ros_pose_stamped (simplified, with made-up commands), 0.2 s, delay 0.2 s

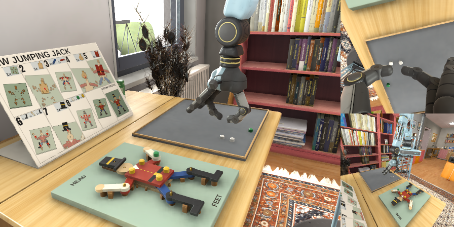R 538 -164 89, 2 -2 -100, 53 -85 3, 18, tips 0 -22 158, 30 123 159, 0 19 160, -30 123 159. Base. Camera 931 579 421, -25 -90 -35, -96 28 -1
pose: {position: {x: 0.5377, y: -0.1640, z: 0.0891}, orientation: {x: 0.961, y: 0.275, z: 0.008, w: 0.014}}
gripper: {position: 0.0180}
thumb: {thumb_x: 0.0000, thumb_y: -0.0219, thumb_z: 0.1583}
index: {index_x: 0.0303, index_y: 0.1225, index_z: 0.1590}
middle: {middle_x: 0.0000, middle_y: 0.0194, middle_z: 0.1604}
ring: {ring_x: -0.0303, ring_y: 0.1226, ring_z: 0.1590}
base: {forward: 0.0000, left: 0.0000, turn_left: 0.000}

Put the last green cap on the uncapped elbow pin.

pose: {position: {x: 0.4443, y: -0.1970, z: 0.0745}, orientation: {x: 0.996, y: 0.087, z: 0.000, w: 0.015}}
gripper: {position: 0.0185}
thumb: {thumb_x: 0.0000, thumb_y: -0.0225, thumb_z: 0.1584}
index: {index_x: 0.0303, index_y: 0.1244, index_z: 0.1576}
middle: {middle_x: 0.0000, middle_y: 0.0195, middle_z: 0.1603}
ring: {ring_x: -0.0303, ring_y: 0.1244, ring_z: 0.1576}
